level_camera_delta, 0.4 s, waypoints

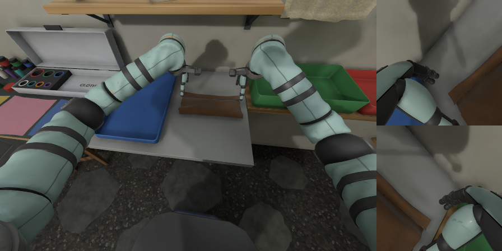R 192 386 419, -2 99 -11, 13 11 99, 81, tips 13 -11 103, 18 89 104, 3 90 105. L -32 386 449, -1 99 -11, -14 -11 -98, 81, tips 12 11 103, 18 -90 104, 4 -89 105. Base. Head 9 41. Camera 456, -3 83 55, 100 4 0

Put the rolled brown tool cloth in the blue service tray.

R500500470507500499500t500500500i500500500m500500500 L499499470507500499500t500500500i500501500m500500500 B500500500 E499500
